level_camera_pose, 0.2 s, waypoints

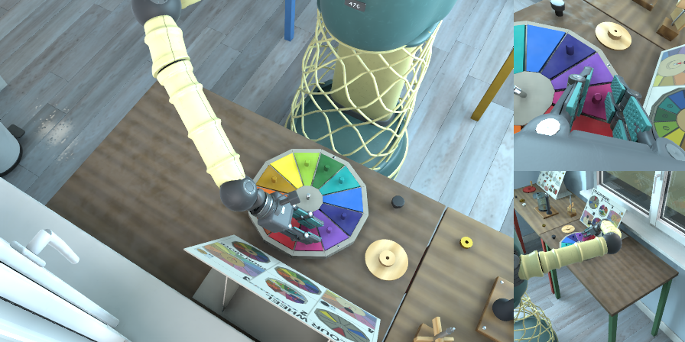R 94 1119 433, 75 64 -17, -22 0 -98, 31. Camera 1977, -3 88 48, 100 4 0
R524780358575564483478500402031

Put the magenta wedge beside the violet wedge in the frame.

R523779358575564484478500402032
